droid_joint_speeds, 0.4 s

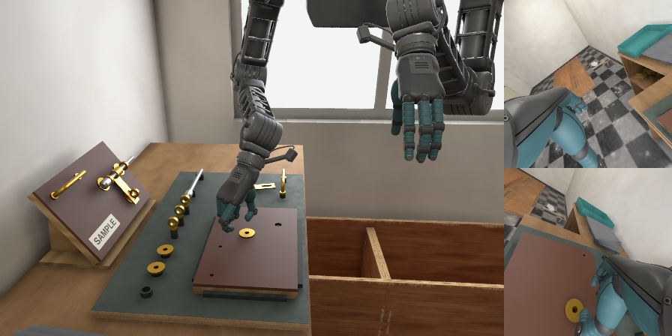R joints -23 15 -7 111 -20 -59 53, 386 -309 67, 3 -2 -100, 85 -53 3, 28, tips 16 17 107, 16 75 107, 6 44 73, -10 40 66. L joints 20 -4 -38 110 -13 -99 34, 493 -9 318, 0 0 -100, -100 0 0, 96, tips 15 12 123, 21 -106 124, 4 -106 125, -13 -107 122. Torso joints 572. Camera 1132 -194 547, -91 -10 -41, -10 99 -2

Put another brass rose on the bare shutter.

[0.38, 0.32, 0.20, -0.44, 0.54, 0.15, -0.22, 0.73, -0.002, 0.004, 0.000, 0.000, 0.000, 0.000, 0.000, 0.001, 0.003, 0.000, 0.000, 0.000, 0.00, 0.00, 0.00, 0.01, 0.00, -0.01, 0.00, 0.00, 0.000, 0.000, 0.000, 0.000, 0.000, 0.000, 0.000, 0.000, 0.000, 0.000, 0.000, 0.000, -0.003]
